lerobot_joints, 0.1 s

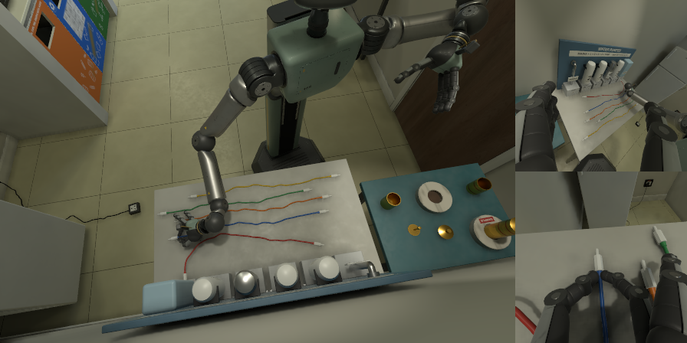R joints -3 51 -4 82 41 -93 154, 376 -756 15, -21 -75 -62, -97 26 1, 1, tips 0 -12 144, 23 90 139, 0 6 146, -23 105 127. L joints 90 75 -35 135 -55 24 -132, 426 130 534, 46 -81 -37, -77 -57 30, 126, tips 0 76 145, 23 -74 147, 0 -74 147, -23 -74 147. Torso joints 752. Base. Camera 703 -467 1138, -38 12 -92, 40 91 -5
{"right_j1.pos": -2.7, "right_j2.pos": 50.8, "right_j3.pos": -4.0, "right_j4.pos": 81.7, "right_j5.pos": 40.5, "right_j6.pos": -92.7, "right_j7.pos": 154.3, "right_grip.pos": 1, "right_thumb_x.pos": 0.0, "right_thumb_y.pos": -12.4, "right_thumb_z.pos": 144.4, "right_index_x.pos": 23.0, "right_index_y.pos": 90.4, "right_index_z.pos": 139.1, "right_middle_x.pos": 0.0, "right_middle_y.pos": 6.3, "right_middle_z.pos": 146.2, "right_ring_x.pos": -23.0, "right_ring_y.pos": 104.9, "right_ring_z.pos": 126.7, "left_j1.pos": 89.5, "left_j2.pos": 75.0, "left_j3.pos": -35.3, "left_j4.pos": 134.7, "left_j5.pos": -54.9, "left_j6.pos": 24.4, "left_j7.pos": -131.7, "left_grip.pos": 100, "left_thumb_x.pos": 0.0, "left_thumb_y.pos": 75.8, "left_thumb_z.pos": 144.9, "left_index_x.pos": 23.0, "left_index_y.pos": -74.1, "left_index_z.pos": 146.5, "left_middle_x.pos": 0.0, "left_middle_y.pos": -74.1, "left_middle_z.pos": 146.5, "left_ring_x.pos": -23.0, "left_ring_y.pos": -74.1, "left_ring_z.pos": 146.5, "t1.pos": 751.8, "forward.pos": 0.0, "left.pos": 0.0, "turn_left.pos": 0.0}

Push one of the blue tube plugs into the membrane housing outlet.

{"right_j1.pos": -2.5, "right_j2.pos": 49.9, "right_j3.pos": -4.0, "right_j4.pos": 80.7, "right_j5.pos": 40.4, "right_j6.pos": -92.2, "right_j7.pos": 154.5, "right_grip.pos": 0, "right_thumb_x.pos": 0.0, "right_thumb_y.pos": 8.0, "right_thumb_z.pos": 134.7, "right_index_x.pos": 23.0, "right_index_y.pos": 89.0, "right_index_z.pos": 140.0, "right_middle_x.pos": 0.0, "right_middle_y.pos": -23.6, "right_middle_z.pos": 127.5, "right_ring_x.pos": -23.0, "right_ring_y.pos": 99.3, "right_ring_z.pos": 131.6, "left_j1.pos": 89.9, "left_j2.pos": 74.4, "left_j3.pos": -35.4, "left_j4.pos": 134.5, "left_j5.pos": -55.4, "left_j6.pos": 24.2, "left_j7.pos": -131.6, "left_grip.pos": 100, "left_thumb_x.pos": 0.0, "left_thumb_y.pos": 75.8, "left_thumb_z.pos": 144.9, "left_index_x.pos": 23.0, "left_index_y.pos": -74.1, "left_index_z.pos": 146.5, "left_middle_x.pos": 0.0, "left_middle_y.pos": -74.1, "left_middle_z.pos": 146.5, "left_ring_x.pos": -23.0, "left_ring_y.pos": -74.1, "left_ring_z.pos": 146.5, "t1.pos": 751.0, "forward.pos": 0.0, "left.pos": 0.1, "turn_left.pos": 0.0}
